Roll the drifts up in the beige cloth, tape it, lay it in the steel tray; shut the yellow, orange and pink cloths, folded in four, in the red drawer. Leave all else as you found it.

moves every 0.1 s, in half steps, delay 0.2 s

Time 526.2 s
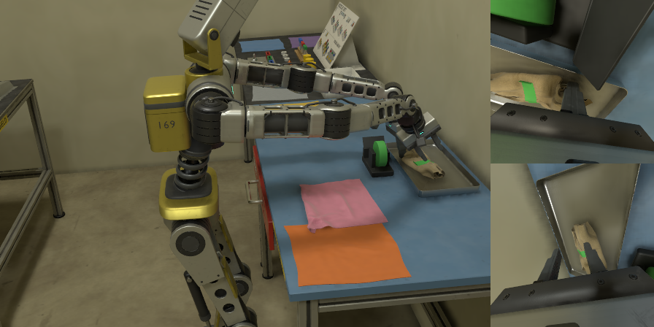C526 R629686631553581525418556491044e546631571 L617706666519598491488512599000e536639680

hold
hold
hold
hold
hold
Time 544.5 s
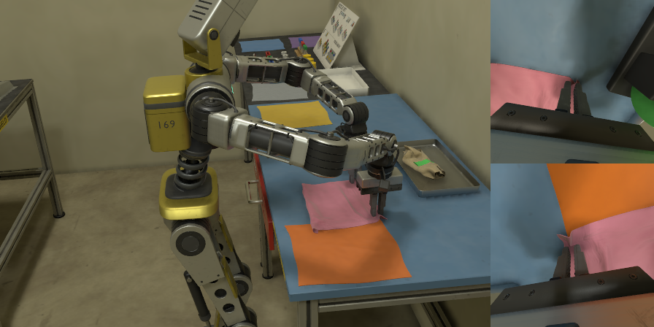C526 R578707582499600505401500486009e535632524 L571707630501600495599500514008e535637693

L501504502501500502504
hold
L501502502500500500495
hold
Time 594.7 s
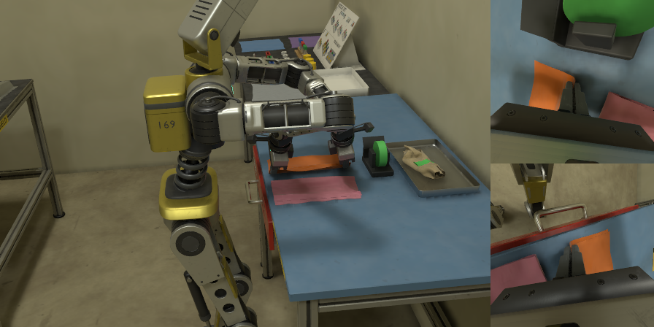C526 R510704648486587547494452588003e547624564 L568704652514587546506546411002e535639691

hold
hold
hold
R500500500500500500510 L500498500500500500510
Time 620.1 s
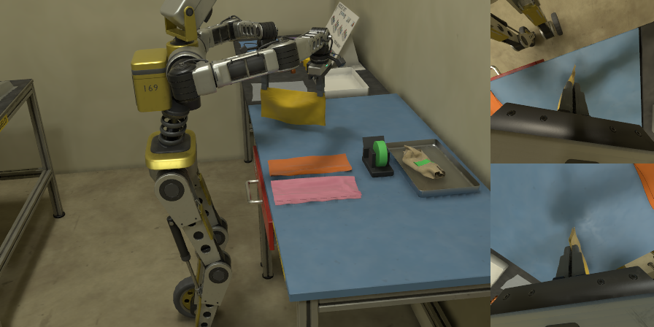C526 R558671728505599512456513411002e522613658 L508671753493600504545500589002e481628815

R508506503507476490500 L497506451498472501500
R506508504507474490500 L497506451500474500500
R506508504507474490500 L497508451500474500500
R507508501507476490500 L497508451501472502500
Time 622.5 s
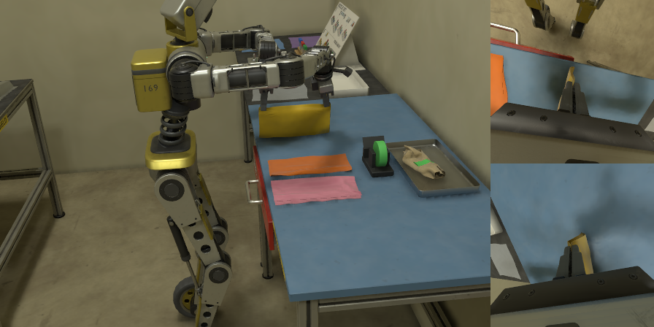C526 R562680724513592536507535407002e524622639 L505680720489599508493491599002e506632787

R502518475504500500500 L502518475506500499500
R501516473 L502516475507500501500
R501516473504500500500 L502516475507500501500e515490462
R502516475 L502516475507500501500e515480462
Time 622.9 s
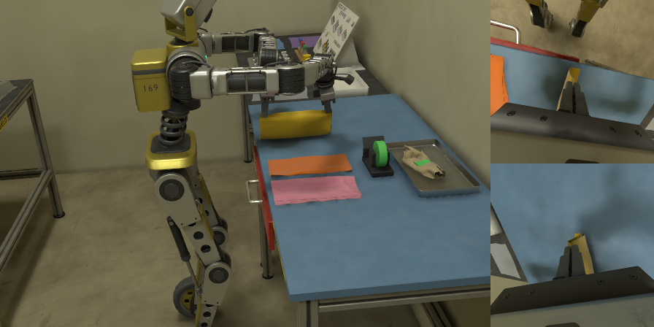C526 R563684720513591539506538408002e524624634 L506684716489599512493487599002e509633781

R502518475504500498500 L502516475506500499500e514484463
R502518475 L502518475506500499500e511500462
R502518475502500499500 L502518475506500499500
R502518477 L502518475506500499500
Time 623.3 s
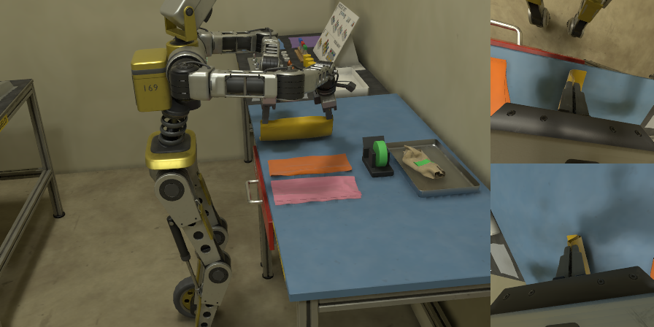C526 R563688714513590541507541409002e523627627 L506688710489598518493481598002e513631771

R502520477503500501500 L502518477506500499500
R502520477 L502520477506500499500
R502520475504500498500 L502520475508500498500
R502518475 L502520475508500498500
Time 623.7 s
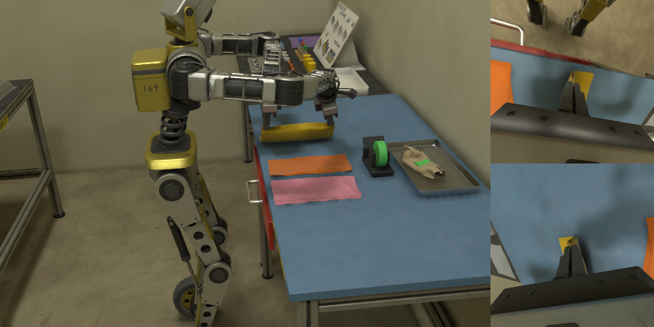C526 R564691709513590542507542409002e522629624 L507691705489597522493477597002e514632765

R500518476e492504479 L500518476506500499500
R501520478502500499500e494504483 L501518478506500499500
R502520477 L503520479508500498500
R502520477503500501500 L502520477509500500500
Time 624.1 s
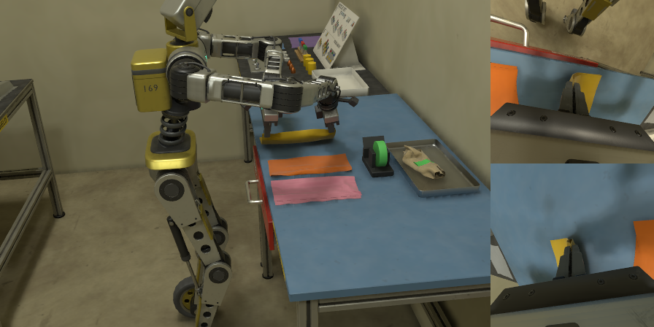C526 R564696703514589544507543410002e520631618 L507696699489595528493471596002e515635755

R501520478 L501520478509500500500
R501520478504502500500 L501520478508502498500
R501520479 L501520478508502498500
R501518479502500499500 L501518479508500498500
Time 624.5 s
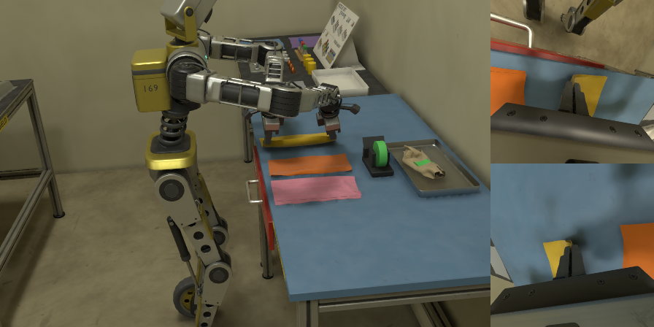C526 R564700699514588545507545411002e519633615 L507700695489594533493466594002e514637748

R500518482 L500516482506500499500
R500514487502500499500 L500512487504500500500
R502508490 L500508491
L500504496502500499500
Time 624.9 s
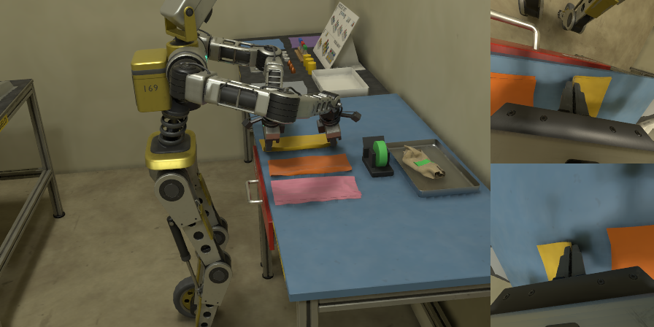C526 R564704694514587547506546412002e517636611 L507704690490592539494460592002e513639739

L502502499
hold
L500500500
hold
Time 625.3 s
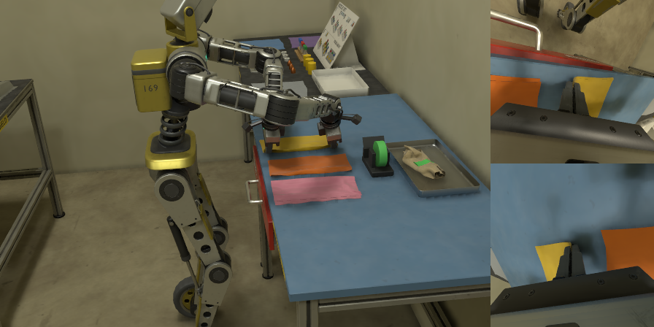C526 R565705693515587547506547412002e517637611 L508705689491591540493459591002e512639738

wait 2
R499500498501500502510 L500500500500500500510
R499500498501500502507 L499498498500500500507
R501498497500500500500 L501498497
R501498497500500500504 L501498497
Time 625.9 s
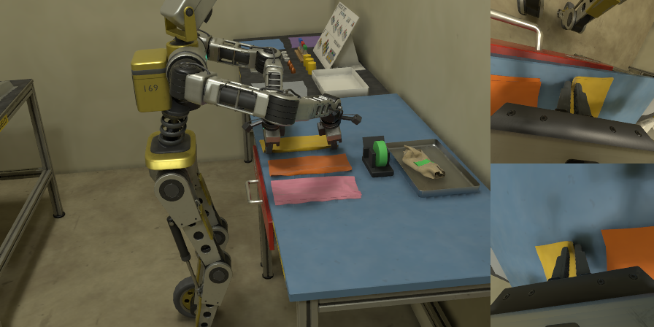C526 R564705693514587547506547412009e517637611 L508705689491591540493459591012e512639738

R500496496 L501496497500500500505
R500498496500500500503 L500496496500500500507
R501498497
hold
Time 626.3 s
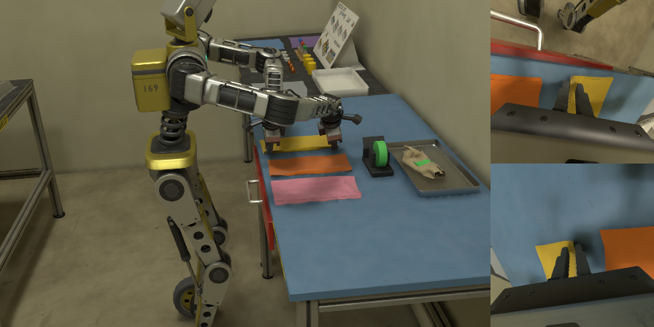C526 R565704693514587547506547412016e516637610 L508704689491591540493459591016e512639737

R500498500
hold
hold
hold
R501494484498500501503 L501492484500500500503
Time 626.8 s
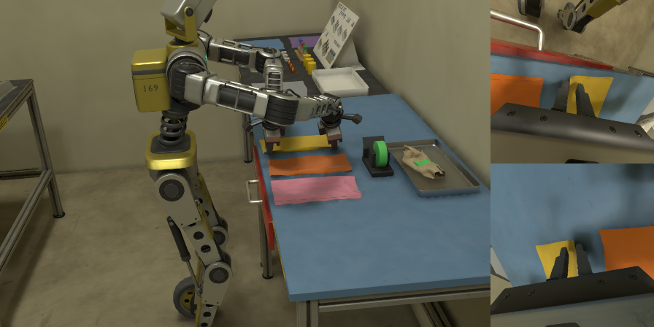C526 R565704693514587547506547412016e516636610 L508704688491591540493459591016e512639737

R501484469496500500504 L502484471496500502505
R502462466487498501500 L503462468488500499500
R502448475480496505500e510452507 L501446479479504499500
R498456490482496504500 L503452512478514499500
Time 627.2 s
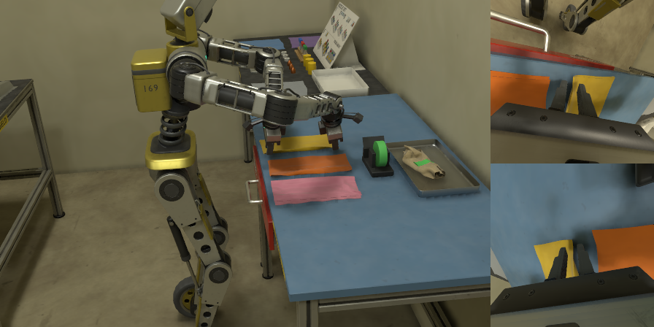C526 R565700687514589543506543410020e515634608 L508700684490593537493463593021e512638735

R492474497487498501496 L507468543479524499503
R488486499491498500500 L507478558482530500500e511480585
R491486500493498499500 L506478559484532499500e506476588
R489486501493498499500 L505478557484532499500
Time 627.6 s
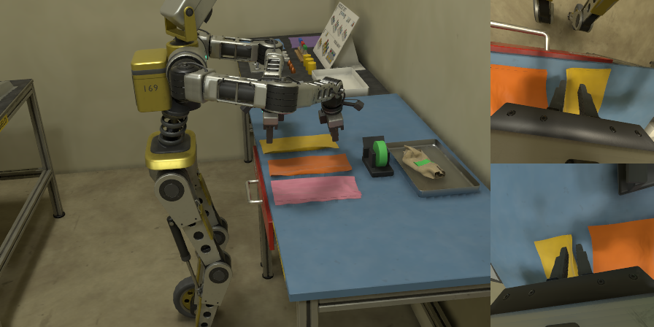C526 R564693686512593534508534406016e517627609 L509692690496597523508478597024e515633750

R489484501493498499496 L507476558484532499504
R488484499493498499500 L507476558484532499500
R489486501494498501500 L505476557484532499500
R491486500494498501500 L505476557485532500500
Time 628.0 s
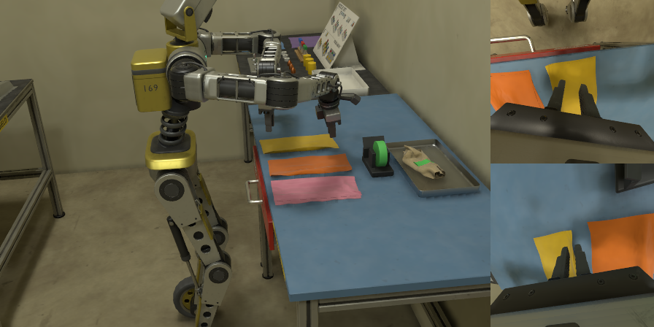C526 R562690686512595530509529405012e517625609 L510687701501599512528488595028e514630764

R489484501493498499497 L506478559485532500504
R485488500490500498500 L512482558488534499500
R478494501490502498500 L516488559493536499500
R475498503492502497500 L520492557495536498500
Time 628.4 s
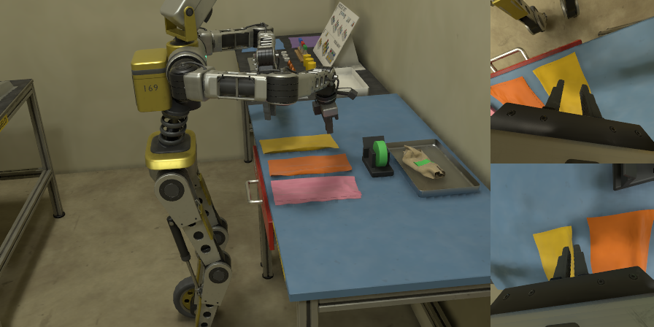C526 R559687686512596524510523403008e517621610 L512682715504600499553499585032e506628788

R475498503492500497500 L521492559496536497504
R476498505490500498500 L521492559499536498500
R476498505490502498492 L523492558499536498500
R473498504490502498500 L523492558496536497500
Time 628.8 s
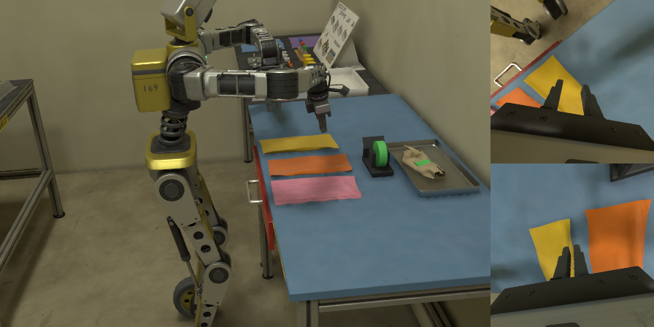C526 R553686686515597518510516402008e518619611 L516680728504600494574501567036e497627801

R473498504490502498500 L523492558496536497500
R471498505490502498500 L523494558496538497500
R468498506493500499500 L524496555496538497503
R458500509491500500500e504484514 L524496551497536499500
